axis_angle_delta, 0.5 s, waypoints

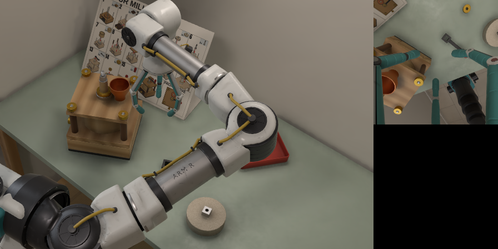R 557 -62 232, 0 0 -100, -90 -44 0, 72, tips 0 -42 199, 37 21 200, -37 21 200. Camera -316 -581 1272, 61 29 -74, 50 -86 7

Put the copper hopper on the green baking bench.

position: 1.8 12.7 5.1; rotation: -0.01 0.02 1.00 23.3; gripper: 7.2; thumb: 0.0 0.0 0.0; index: 0.0 0.0 0.0; middle: 0.1 0.0 0.0
